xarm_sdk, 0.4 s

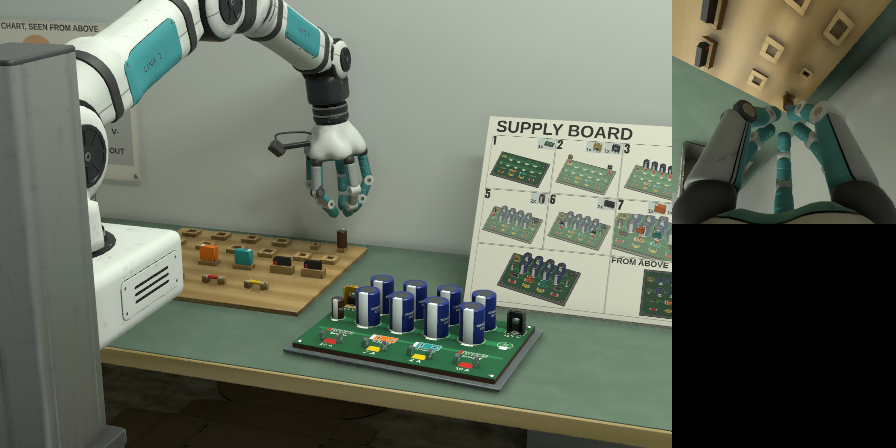R 790 -71 94, 5 -9 -99, 92 -38 8, 24, tips 0 -20 146, 19 -6 146, 12 16 147, -12 16 147, -19 -6 147. Base. Camera -863 -684 607, 89 34 -30, 35 -94 -1
arm.set_servo_cartesian([789.9, -70.9, 94.3, 175.4, 3.6, 67.2])
arm.set_gripper_position(127)
arm.move_thumb(0.0, -19.8, 146.5)
arm.move_index(18.9, -6.4, 146.2)
arm.move_middle(11.6, 15.9, 146.8)
arm.move_ring(-11.5, 16.1, 146.8)
arm.move_little(-18.8, -5.9, 146.5)
base.move(0.0, 0.0, 0.0)

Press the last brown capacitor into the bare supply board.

arm.set_servo_cartesian([798.0, -68.5, 86.4, 174.9, 4.0, 71.0])
arm.set_gripper_position(126)
arm.move_thumb(0.0, -19.5, 146.3)
arm.move_index(18.4, -6.3, 146.8)
arm.move_middle(11.3, 16.3, 146.1)
arm.move_ring(-10.7, 15.4, 146.1)
arm.move_little(-18.7, -6.0, 146.8)
